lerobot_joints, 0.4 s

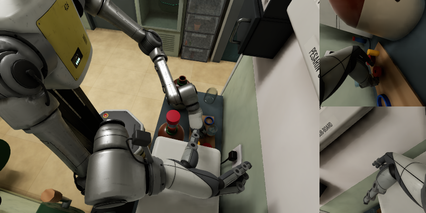R joints 14 24 25 143 38 -88 82, 555 -376 1128, 63 68 -37, 73 -69 -3, 104, tips 9 -10 133, 25 112 135, 7 113 135, -11 113 131. L joints 47 11 -73 76 32 -33 -25, 635 -157 714, 54 -6 -84, 11 99 0, 27, tips 14 -20 134, 16 -81 135, 7 -47 80, -11 -44 71. Torso joints 727. Base. Camera 430 -480 1474, -2 53 -85, 100 0 -2
{"right_j1.pos": 13.6, "right_j2.pos": 24.0, "right_j3.pos": 25.5, "right_j4.pos": 142.9, "right_j5.pos": 37.9, "right_j6.pos": -87.5, "right_j7.pos": 81.8, "right_grip.pos": 100, "right_thumb_x.pos": 8.8, "right_thumb_y.pos": -9.9, "right_thumb_z.pos": 133.1, "right_index_x.pos": 24.9, "right_index_y.pos": 112.2, "right_index_z.pos": 134.9, "right_middle_x.pos": 6.5, "right_middle_y.pos": 112.7, "right_middle_z.pos": 135.4, "right_ring_x.pos": -11.4, "right_ring_y.pos": 113.1, "right_ring_z.pos": 131.4, "left_j1.pos": 46.7, "left_j2.pos": 11.2, "left_j3.pos": -73.4, "left_j4.pos": 75.8, "left_j5.pos": 31.7, "left_j6.pos": -33.1, "left_j7.pos": -25.3, "left_grip.pos": 26, "left_thumb_x.pos": 13.6, "left_thumb_y.pos": -20.4, "left_thumb_z.pos": 133.9, "left_index_x.pos": 16.4, "left_index_y.pos": -80.6, "left_index_z.pos": 135.5, "left_middle_x.pos": 6.7, "left_middle_y.pos": -47.4, "left_middle_z.pos": 80.4, "left_ring_x.pos": -10.9, "left_ring_y.pos": -43.5, "left_ring_z.pos": 70.8, "t1.pos": 726.9, "forward.pos": 0.0, "left.pos": 0.0, "turn_left.pos": 0.0}

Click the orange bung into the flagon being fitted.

{"right_j1.pos": 13.6, "right_j2.pos": 24.0, "right_j3.pos": 25.5, "right_j4.pos": 142.9, "right_j5.pos": 37.9, "right_j6.pos": -87.5, "right_j7.pos": 81.8, "right_grip.pos": 100, "right_thumb_x.pos": 8.8, "right_thumb_y.pos": -9.9, "right_thumb_z.pos": 133.1, "right_index_x.pos": 24.9, "right_index_y.pos": 112.2, "right_index_z.pos": 134.9, "right_middle_x.pos": 6.5, "right_middle_y.pos": 112.7, "right_middle_z.pos": 135.4, "right_ring_x.pos": -11.4, "right_ring_y.pos": 113.1, "right_ring_z.pos": 131.4, "left_j1.pos": 46.3, "left_j2.pos": 10.8, "left_j3.pos": -73.6, "left_j4.pos": 74.7, "left_j5.pos": 31.5, "left_j6.pos": -32.3, "left_j7.pos": -25.6, "left_grip.pos": 26, "left_thumb_x.pos": 14.0, "left_thumb_y.pos": -20.7, "left_thumb_z.pos": 133.8, "left_index_x.pos": 16.3, "left_index_y.pos": -80.1, "left_index_z.pos": 135.4, "left_middle_x.pos": 6.6, "left_middle_y.pos": -47.0, "left_middle_z.pos": 79.8, "left_ring_x.pos": -10.9, "left_ring_y.pos": -44.2, "left_ring_z.pos": 70.5, "t1.pos": 726.9, "forward.pos": 0.0, "left.pos": 0.0, "turn_left.pos": 0.0}
